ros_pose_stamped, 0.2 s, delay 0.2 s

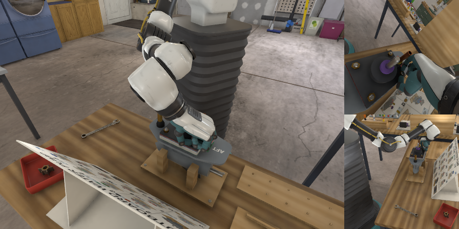R 501 -412 189, -1 0 -100, 48 88 -1, 5, tips 17 32 105, 20 62 107, 7 44 71, -10 40 63, -22 39 57. Base. Camera 781 -631 562, -70 38 -61, 47 88 1
pose: {position: {x: 0.5015, y: -0.4119, z: 0.1894}, orientation: {x: -0.249, y: -0.968, z: 0.003, w: 0.002}}
gripper: {position: 0.0053}
thumb: {thumb_x: 0.0166, thumb_y: 0.0324, thumb_z: 0.1053}
index: {index_x: 0.0204, index_y: 0.0618, index_z: 0.1067}
middle: {middle_x: 0.0067, middle_y: 0.0436, middle_z: 0.0711}
ring: {ring_x: -0.0100, ring_y: 0.0402, ring_z: 0.0634}
little: {little_x: -0.0216, little_y: 0.0392, little_z: 0.0574}
base: {forward: 0.0000, left: 0.0000, turn_left: 0.000}

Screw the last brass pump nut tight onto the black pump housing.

pose: {position: {x: 0.5024, y: -0.4105, z: 0.1902}, orientation: {x: -0.080, y: -0.997, z: -0.001, w: 0.003}}
gripper: {position: 0.0020}
thumb: {thumb_x: 0.0176, thumb_y: 0.0364, thumb_z: 0.1063}
index: {index_x: 0.0181, index_y: 0.0607, index_z: 0.1067}
middle: {middle_x: 0.0057, middle_y: 0.0435, middle_z: 0.0741}
ring: {ring_x: -0.0100, ring_y: 0.0402, ring_z: 0.0663}
little: {little_x: -0.0216, little_y: 0.0392, little_z: 0.0594}
base: {forward: -0.0001, left: 0.0000, turn_left: 0.000}
